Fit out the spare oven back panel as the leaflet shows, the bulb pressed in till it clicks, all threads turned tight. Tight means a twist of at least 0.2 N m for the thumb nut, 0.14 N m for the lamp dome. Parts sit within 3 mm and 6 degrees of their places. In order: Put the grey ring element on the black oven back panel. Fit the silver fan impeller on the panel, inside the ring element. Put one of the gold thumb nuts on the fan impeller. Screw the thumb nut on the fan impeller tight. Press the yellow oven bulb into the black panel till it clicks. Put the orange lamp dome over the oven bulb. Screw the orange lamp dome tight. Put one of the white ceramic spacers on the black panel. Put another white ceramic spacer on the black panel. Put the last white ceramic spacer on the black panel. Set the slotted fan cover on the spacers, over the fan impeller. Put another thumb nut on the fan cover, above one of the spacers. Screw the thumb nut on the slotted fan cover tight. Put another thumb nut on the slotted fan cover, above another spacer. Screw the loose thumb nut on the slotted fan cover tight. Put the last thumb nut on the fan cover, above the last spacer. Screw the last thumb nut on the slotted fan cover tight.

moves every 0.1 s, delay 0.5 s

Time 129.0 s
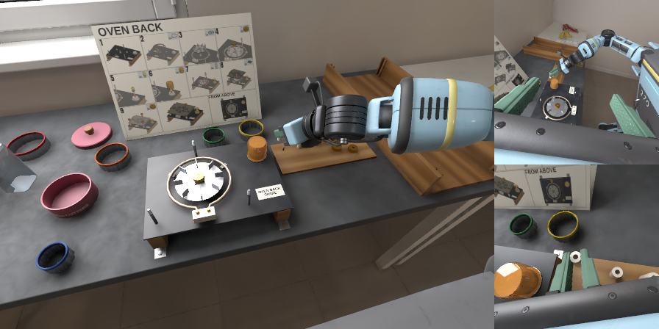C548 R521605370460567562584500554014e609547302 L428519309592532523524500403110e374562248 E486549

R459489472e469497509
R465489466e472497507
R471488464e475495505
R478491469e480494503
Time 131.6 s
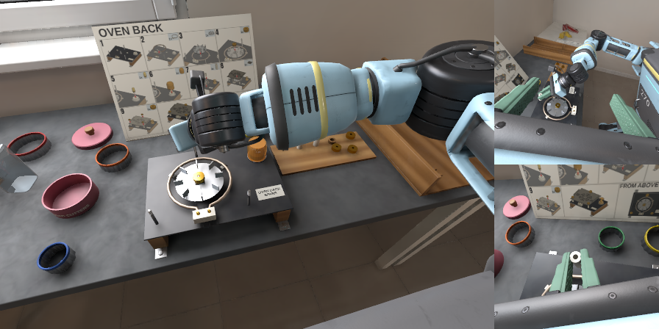C548 R468594355461567563585500553014e565544316 L428520309592532523524500403110e374563248 E486549

R500510501
hold
R499502500
hold
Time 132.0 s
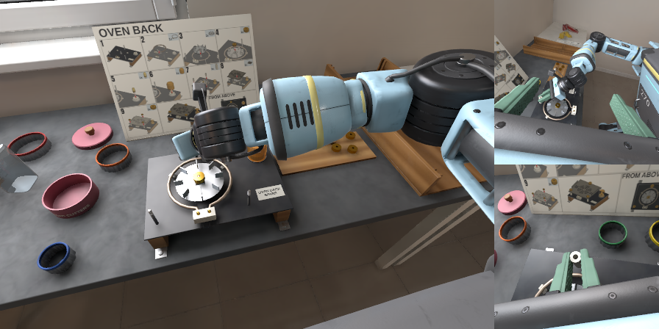C548 R468601355461567563585500553014e564547316 L428520309592532523524500403110e374563248 E486549

hold
R500500500
hold
hold
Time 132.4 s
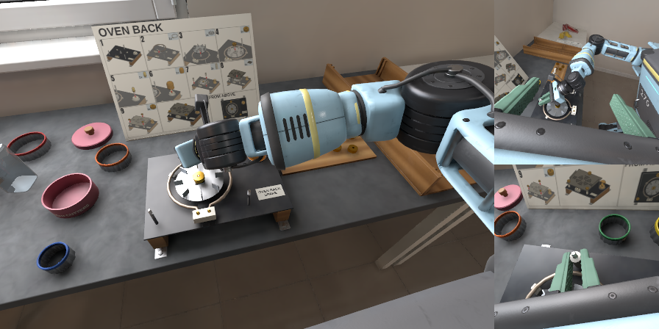C548 R468606355460566563585500553014e563550316 L428520309592532523524500403110e374562248 E486549

hold
R500500500500500500513
hold
hold
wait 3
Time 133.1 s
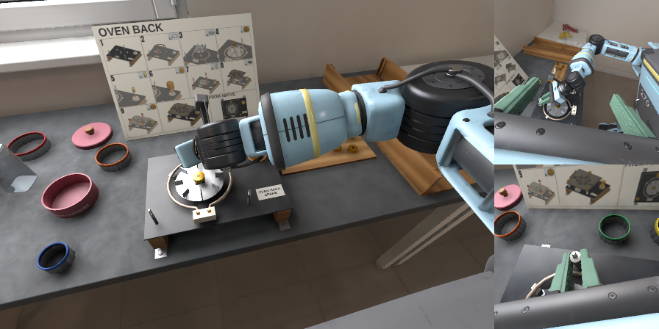C548 R468606355461567563585500553014e564550316 L428520309592532523524500403110e374562248 E486549

R500486501
R503473502
R520472505499503500500
R538479509499505499500e532484498
R549487513499506499500e538488496
R551495512499506500500e541493493
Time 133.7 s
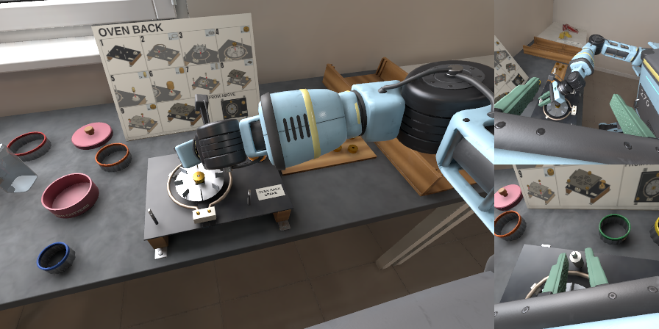C548 R468606355461567563585500553027e564550316 L428520309592532523524500403110e374562248 E486549

R551499512499507500500e540496491
R551500513499508499500e539497489
R551504512498508499500e537501488
R551505513499507500500e536501486
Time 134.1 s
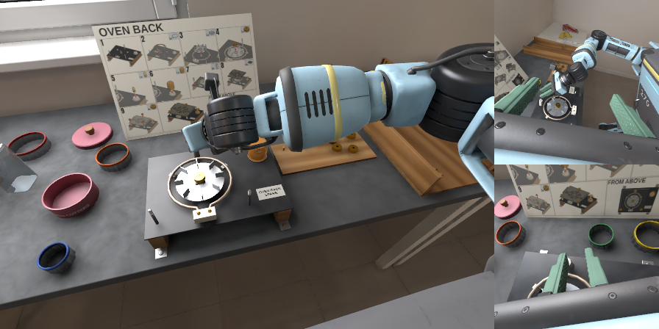C548 R476595357463567564587500550027e572543315 L428520309592532523524500403110e374562248 E486549

R550510512499507499500
R549513512499507499500
R547520511498507500500
R544521511499507500503e523507486
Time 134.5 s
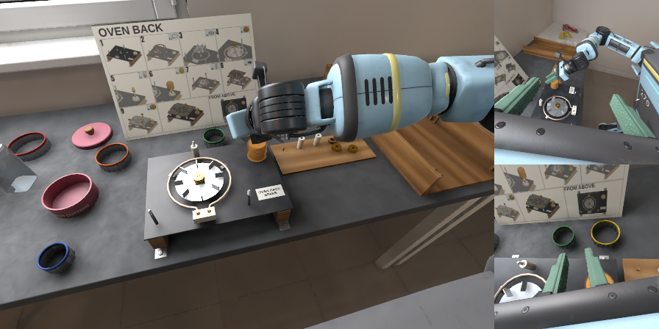C548 R499594362470568567591500541027e589542312 L428520309592532523524500403110e374563248 E486549

R536518509499506499500
R526514506499504499500
R513508503500502500500
hold
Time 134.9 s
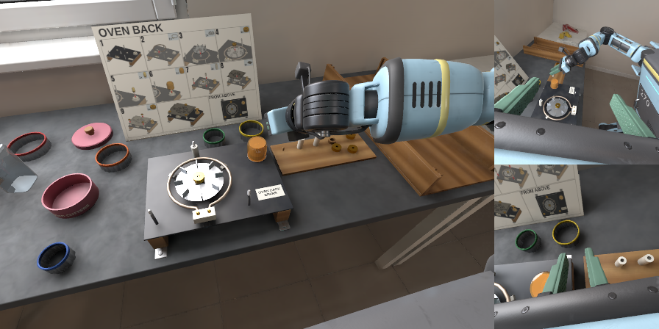C548 R521598367478570568595500530027e604543305 L428520309592532523524500403110e374562248 E486549

R500500500
hold
R500502500
R499508503
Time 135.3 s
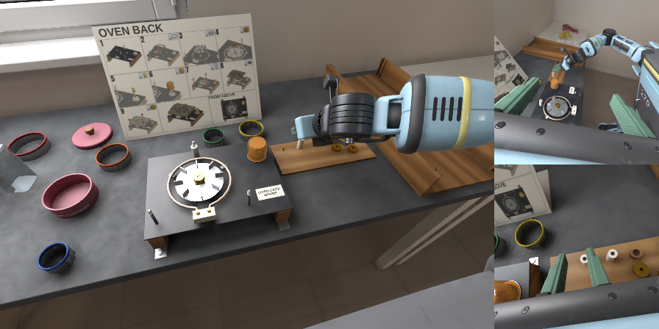C548 R537606371484571569597500522030e612546300 L428520309592532523524500403110e374563248 E486549

R499515505
R499517504500501500500
R500516502
R500514501
R500512500e497502502
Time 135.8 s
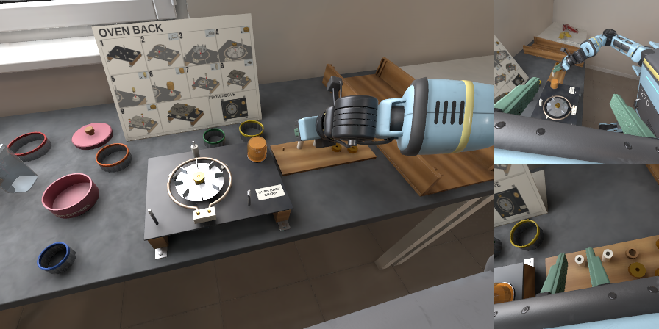C548 R539607371485571569598500522030e613547299 L428520309592532523524500403110e374563248 E486549

R499507500
hold
hold
R501500500499500500470
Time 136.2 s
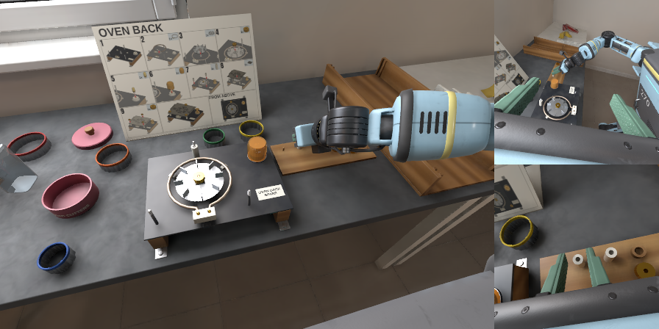C548 R538613373485571569598500521030e611550301 L428520309592532523524500403110e374563248 E486549

hold
hold
hold
hold
